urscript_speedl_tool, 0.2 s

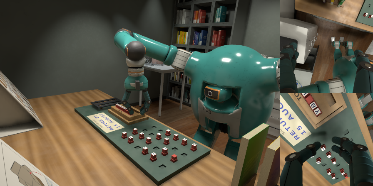R 0 280 687, 6 100 4, 99 -6 14, 24, tips 0 -21 146, 12 20 146, -12 20 147. L 472 54 484, -1 100 1, -77 -1 64, 126, tips 0 75 145, 12 -74 147, -12 -74 147. Base. Camera 376, 1 29 96, 100 -4 0

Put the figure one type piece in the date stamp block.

speedl(in_tool([-0.199, 0.050, -0.003, 0.02, 0.01, 0.00]), a=5) # right
rq_move(205) # right
set_thumb([0.000, 0.000, 0.000]) # right
set_index([0.000, 0.000, 0.000]) # right
set_middle([0.000, 0.000, 0.000]) # right
speedl(in_tool([0.000, 0.000, 0.000, 0.00, 0.00, 0.00]), a=5) # left
rq_move(0) # left
set_thumb([0.000, 0.000, 0.000]) # left
set_index([0.000, 0.000, 0.000]) # left
set_middle([0.000, 0.000, 0.000]) # left
set_base([0.000, 0.000, 0.00])
